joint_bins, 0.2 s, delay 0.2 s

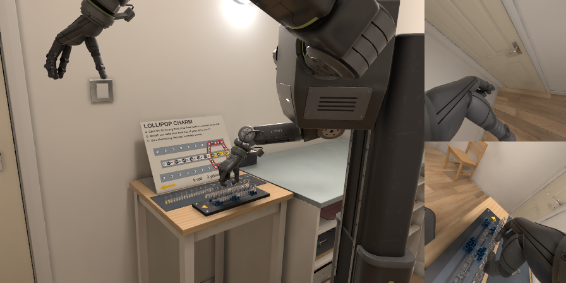R joints -43 26 23 116 -114 58 121, 251 -337 55, 0 0 -100, 77 64 0, 14, tips 14 21 91, 15 57 92, 5 37 55, -8 36 49, -18 35 44. L joints 123 28 -112 98 83 -67 72, 569 71 461, 0 0 -100, -100 0 0, 81, tips 13 10 103, 18 -89 104, 3 -89 105, -11 -90 102, -24 -88 86. Torso joints 859. Base. Camera 238 682 466, 7 -97 -23, -100 -8 1

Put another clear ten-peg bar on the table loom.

130 129 127 124 131 129 128 0 128 128 128 128 128 128 128 128 128 128 128 128 128 128 128 128 128 128 128 128 128 128 255 128 128 128 128 128 128 128 128 128 128 128 128 128 128 128 128 128 128 128
